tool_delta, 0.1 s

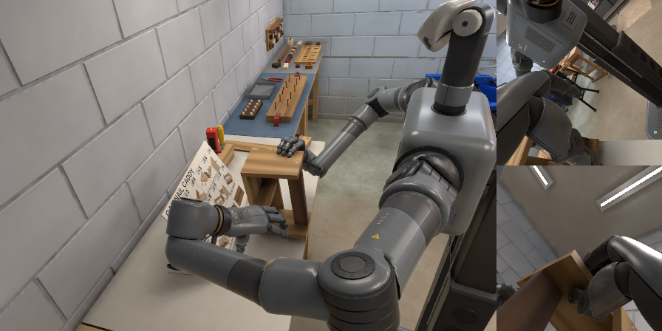R 76 588 881, -54 -8 -84, 12 -99 2, 8, tips 18 38 121, 25 64 126, 6 61 125, -14 60 122. L -18 591 543, 17 93 33, -94 26 -23, 96, tips 16 10 123, 29 -103 124, 6 -103 125, -18 -103 121. Base. Camera 892, -5 57 82, 100 8 0

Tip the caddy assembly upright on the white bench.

R494487500501500502492t507541473i497466483m500481491r501491496 L499504501500500500499t500500500i500500501m500500500r500500500 B500500500
